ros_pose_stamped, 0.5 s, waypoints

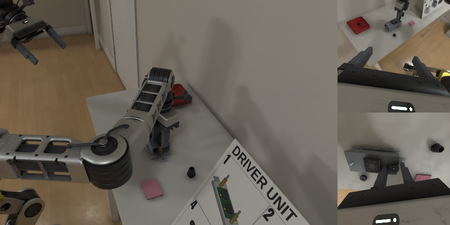R 489 -328 860, -1 0 -100, -8 -100 0, 35. L 370 65 1049, 27 -73 -63, -95 -31 -5, 110. Camera 35 -808 1450, 57 56 -59, 71 -70 2
right_pose: {position: {x: 0.4894, y: -0.3284, z: 0.8602}, orientation: {x: 0.999, y: -0.038, z: -0.003, w: 0.000}}
right_gripper: {position: 0.0351}
left_pose: {position: {x: 0.3704, y: 0.0653, z: 1.0487}, orientation: {x: 0.724, y: -0.541, z: 0.359, w: 0.234}}
left_gripper: {position: 0.1100}

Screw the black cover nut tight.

right_pose: {position: {x: 0.4892, y: -0.3287, z: 0.8598}, orientation: {x: 0.868, y: 0.497, z: -0.001, w: 0.000}}
left_pose: {position: {x: 0.3704, y: 0.0654, z: 1.0486}, orientation: {x: 0.724, y: -0.541, z: 0.359, w: 0.234}}
